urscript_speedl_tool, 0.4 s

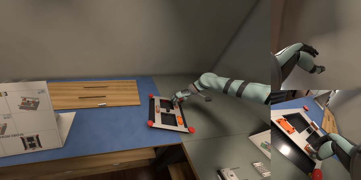R 283 435 373, 1 100 0, -99 1 11, 12, tips 12 27 104, 20 51 105, 5 51 105. L -476 31 284, -38 57 73, 27 82 -51, 43, tips 13 -11 104, 20 -67 106, 5 -67 105. Base. Head -12 30. Camera 483, 3 66 75, 100 -4 0

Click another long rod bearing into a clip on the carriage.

speedl(in_tool([0.000, 0.000, 0.000, 0.00, 0.00, 0.00]), a=5) # right
rq_move(198) # right
set_thumb([0.000, -0.012, 0.002]) # right
set_index([0.001, 0.009, 0.001]) # right
set_middle([0.000, 0.010, 0.002]) # right
speedl(in_tool([0.000, 0.000, 0.000, 0.00, 0.00, 0.00]), a=5) # left
rq_move(119) # left
set_thumb([0.000, 0.000, 0.000]) # left
set_index([0.000, 0.000, 0.000]) # left
set_middle([0.000, 0.000, 0.000]) # left
set_base([0.000, 0.000, 0.000])
set_head([0.00, 0.00])
